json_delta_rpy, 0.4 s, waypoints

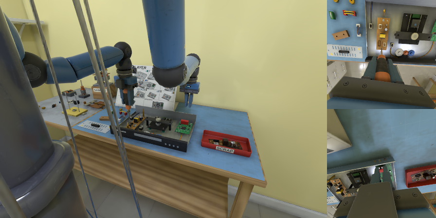R 460 -393 114, 0 0 -100, -42 -91 0, 11. L 393 -84 162, 0 -1 -100, -50 -86 1, 29. Base. Camera -272 -214 436, 90 -6 -43, -6 -100 1

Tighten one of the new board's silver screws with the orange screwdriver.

{"right": {"position": {"x": 0.2, "y": -0.1, "z": -0.1}}, "left": {"position": {"x": 0.1, "y": 0.4, "z": 4.3}, "rotation": {"roll": 0.0, "pitch": 0.0, "yaw": 6.7}, "grip": 0.00}, "base": {"forward": 0.1, "left": 0.0, "turn_left": 0.0}}
